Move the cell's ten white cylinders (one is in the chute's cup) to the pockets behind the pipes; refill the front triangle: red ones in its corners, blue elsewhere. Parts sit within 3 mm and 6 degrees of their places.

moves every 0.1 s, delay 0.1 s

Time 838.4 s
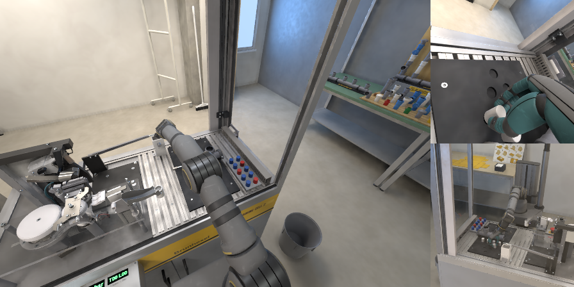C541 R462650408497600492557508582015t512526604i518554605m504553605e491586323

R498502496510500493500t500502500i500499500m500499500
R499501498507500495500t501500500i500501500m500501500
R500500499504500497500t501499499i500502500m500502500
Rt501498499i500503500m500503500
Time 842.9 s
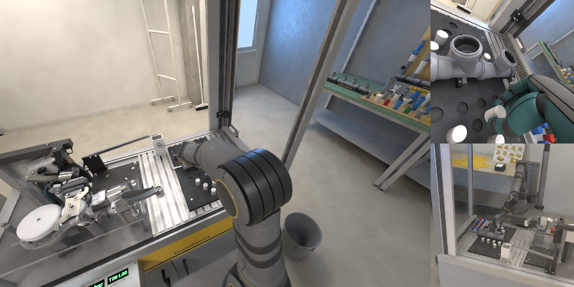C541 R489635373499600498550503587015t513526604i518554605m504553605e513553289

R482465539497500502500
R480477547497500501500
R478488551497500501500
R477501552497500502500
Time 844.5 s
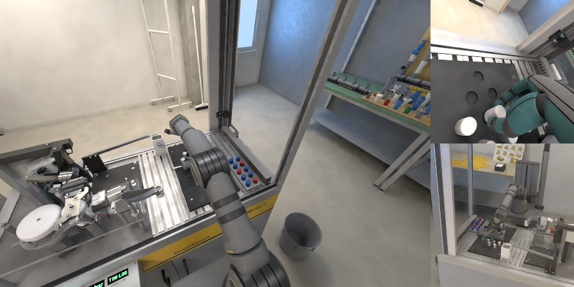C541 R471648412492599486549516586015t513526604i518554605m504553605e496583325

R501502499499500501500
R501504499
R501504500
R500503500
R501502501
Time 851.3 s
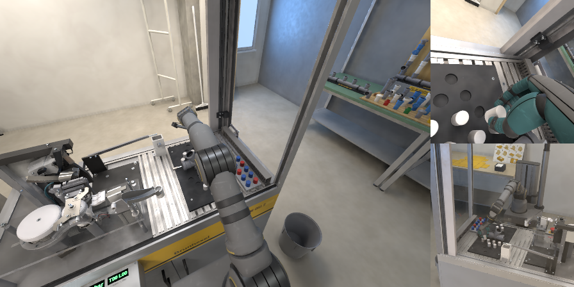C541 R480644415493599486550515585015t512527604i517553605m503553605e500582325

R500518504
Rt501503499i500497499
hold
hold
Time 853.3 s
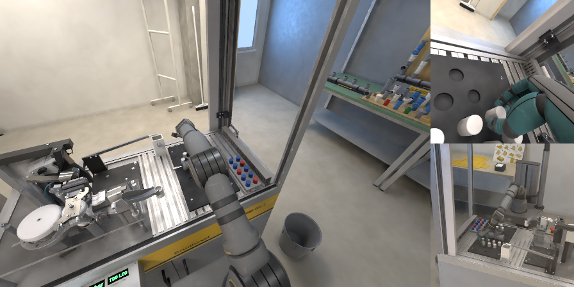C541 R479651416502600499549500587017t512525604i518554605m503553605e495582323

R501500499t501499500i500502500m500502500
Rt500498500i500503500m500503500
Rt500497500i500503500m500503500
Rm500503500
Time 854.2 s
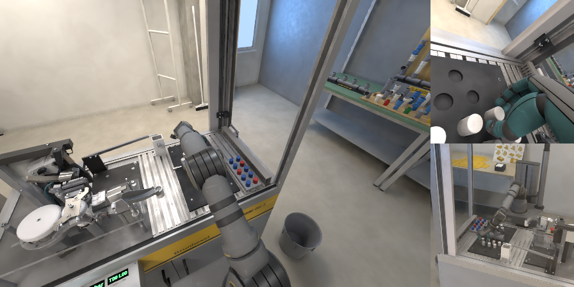C541 R480646416503600500549499587026t513520604i518558605m503559605e495579321

R508452480
R512453468
R516462458500500501500
R519472450
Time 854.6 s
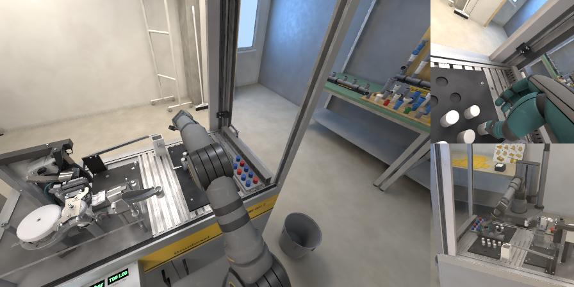C541 R483630406502600501549498587026t513520604i518558605m503559605e499566310

R520485445499501501500
R521496443
R521509444
R521520446499500500500
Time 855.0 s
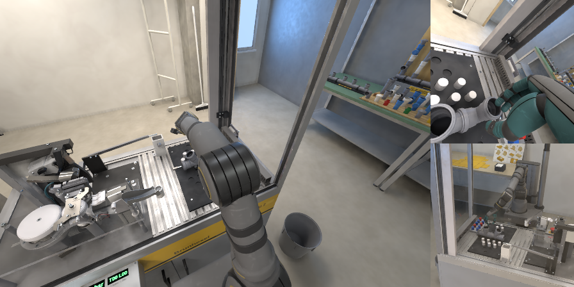C541 R490626388501600501550499587026t513520604i518558605m503559605e509554293

R519529450499500501500
R517536454
R514537463
R509534476
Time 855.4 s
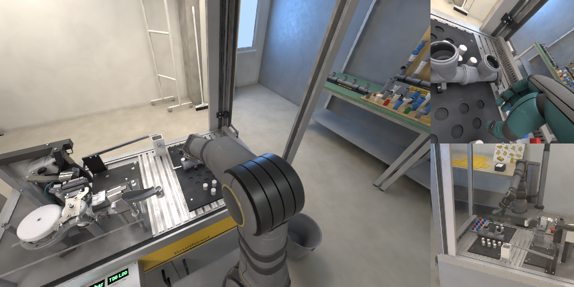C541 R496637369500600501550499587026t513520604i518558605m503559605e516551284

R505524488
R502513495
hold
hold
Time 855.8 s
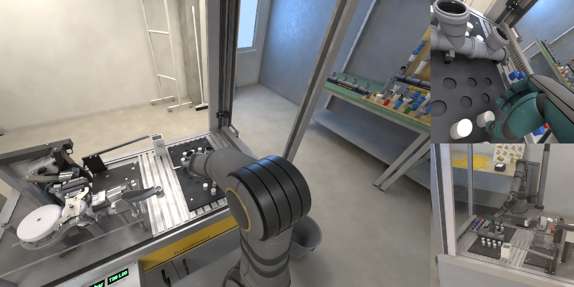C541 R498645364500600500550500587026t513520604i518558605m503559605e516551284

hold
R500507502
R500514502
R500516501
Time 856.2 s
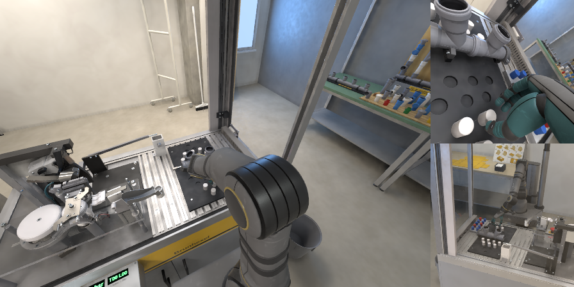C541 R498648365500600500550500587026t513520604i518558605m503559605e514552286

R500512500t500503500i500498500m500498500
R500507500t500505500i500496500m500495500
R500504501
R500502501t500502500i500498500m500498500
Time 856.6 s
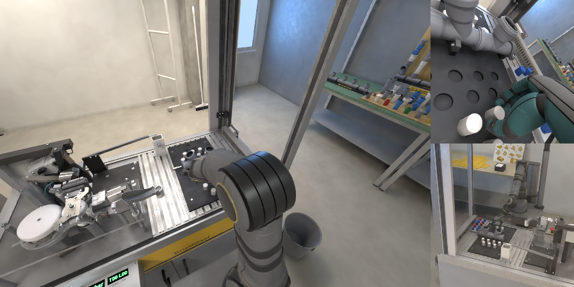C541 R498651364500600500550500587019t513524604i518555605m503555605e513552287

Rt500503500i500498500
Rt501506498i500496499m500499499
R501499500
R501493501t500505499m500498500
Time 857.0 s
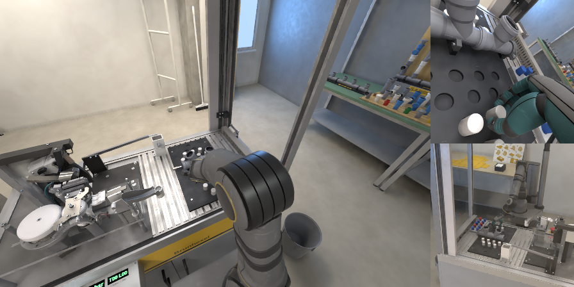C541 R498651364500600500550500587015t513526604i518554605m503554604e513552287

R500484501
R498471503500500501500
R496462506501501502500
R491456515501501502500t501505499i500496499
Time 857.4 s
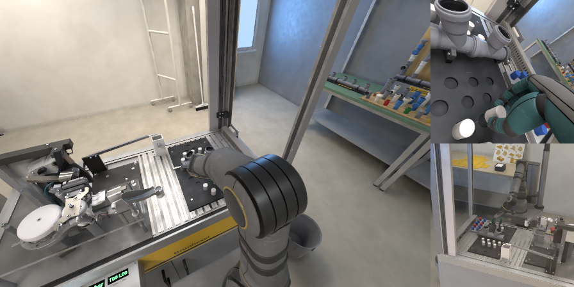C541 R497640366499600501550500586015t513526604i518554605m503554605e517551283

R485455524501502502500m500498499
R479460534501502502500
R474467540502502503500i499496499
R470477545502501503500
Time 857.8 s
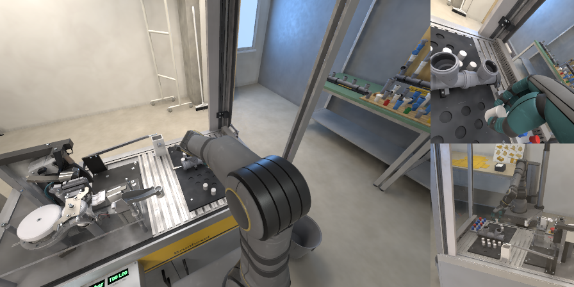C541 R490627377496600502552500585015t513526604i518553605m503553605e514552286

R468485547502501503500
R468494549502501502500
R468500549502502503500
R468508549503502503500
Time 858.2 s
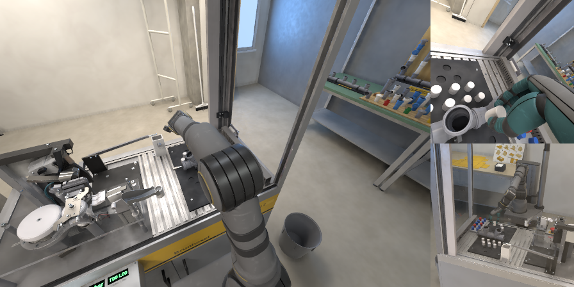C541 R478623394493600504554501584015t513526604i518553605m503553605e503559300

R469515548503502503500
R470524545503501503500
R474533540502501503500
R479542532502501503500
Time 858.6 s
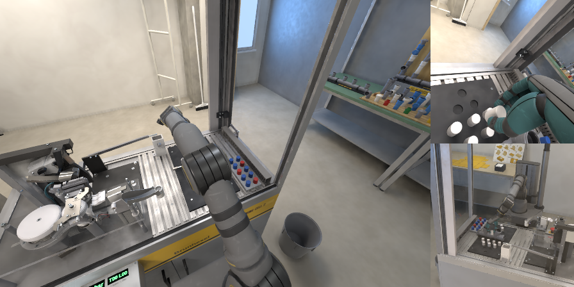C541 R467631411490599506555501583015t513526604i517553605m503553605e493573315

R485547524503502503500
R491543514
R497534507
R500519503
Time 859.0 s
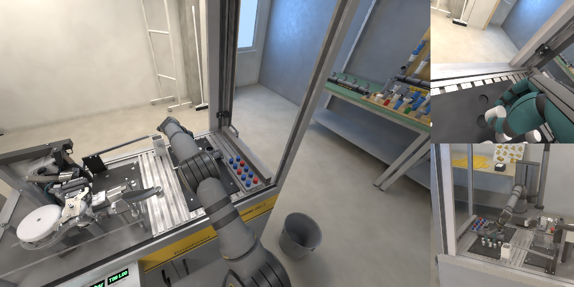C541 R462646417488599508557500582015t513526604i517553605m503553605e490585321

Rt500506498
hold
hold
hold
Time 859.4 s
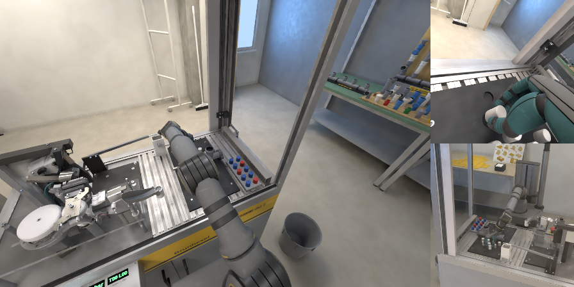C541 R462648418488599509557500582015t513526604i517554605m503553605e489585322

R500501499
R499503499
R499504499
R500503499
R502502499
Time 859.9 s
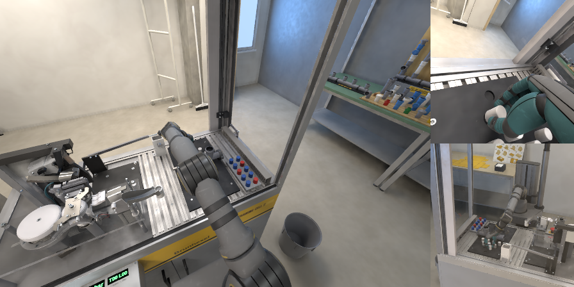C541 R462650417488599509557500582015t513526604i517554605m503553605e489586321

R503501498
R502501499
R501502500500500499500
R498502502496500494500
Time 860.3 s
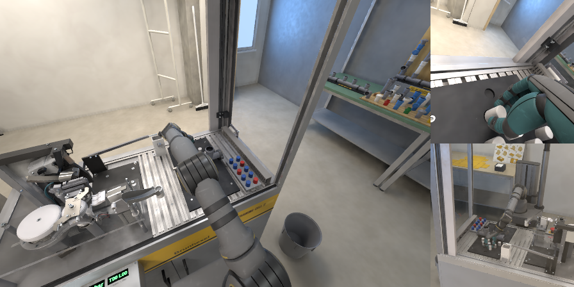C541 R462650417488599509557500582015t513526604i518554605m503553605e489585321

R497502503493500489500t500504499i500497499
R497502503493500489500t500501500i500499500m500499500
R498501502495500493500t500499500i500501500m500501500
Rt500499500i500502500m500502500
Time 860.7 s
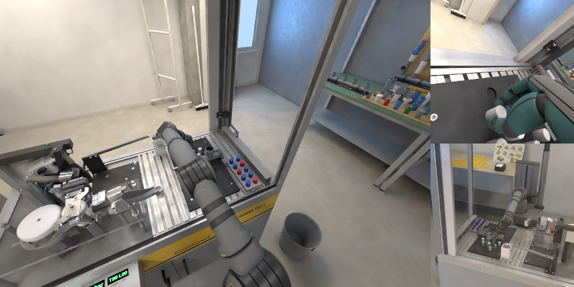C541 R462651417499600502557499582016t513526604i518554605m503553605e487596325

R500500500499500499500t500498500i500502500m500502500
Rt500498500i500503500m500503500
Rt500497500m500503500
Rt500497500
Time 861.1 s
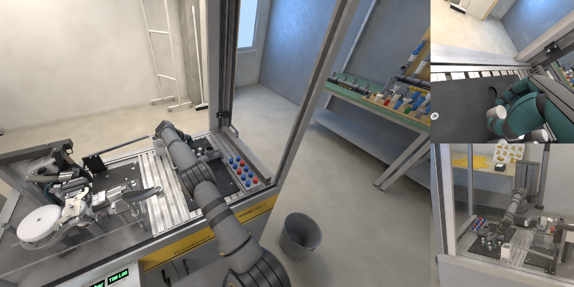C541 R462651417501600500557499582023t512523604i518557605m503557605e487598326

R501497500i500501500m500502500
R501490500t500498500
R501480499
R503466494
R506456487
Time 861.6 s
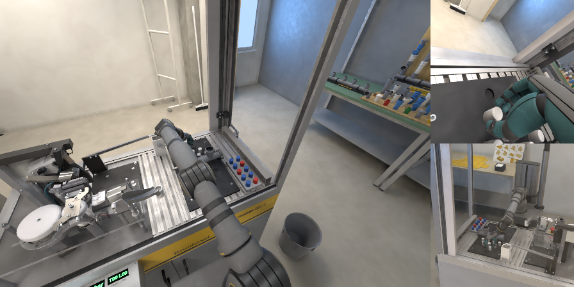C541 R462645417501600500557499582026t512520604i518558605m503559605e488594325

R512453476
R517458466e514441468
R522467457
R524476452
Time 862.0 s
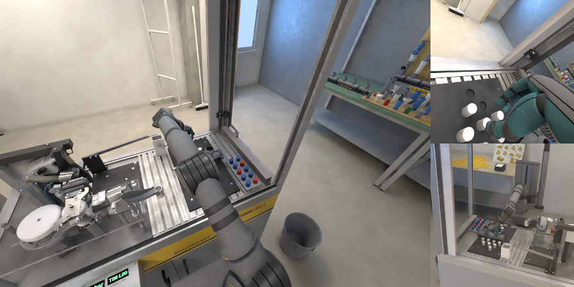C541 R466630408500600501557499582026t512520604i518558605m503559605e492573314

R525486449
R526493447499501500500
R526502447
R526511448
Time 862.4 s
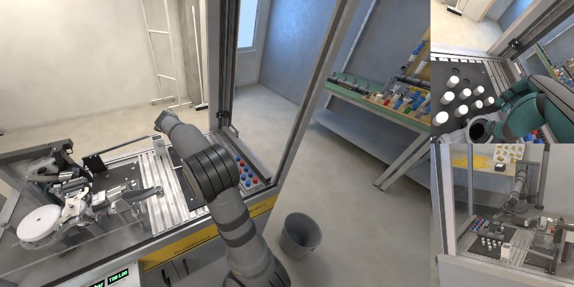C541 R476626386500600501557499582026t512520604i518558605m503559605e502558297

R525520450499500500500
R524525453
R522531456
R519534461
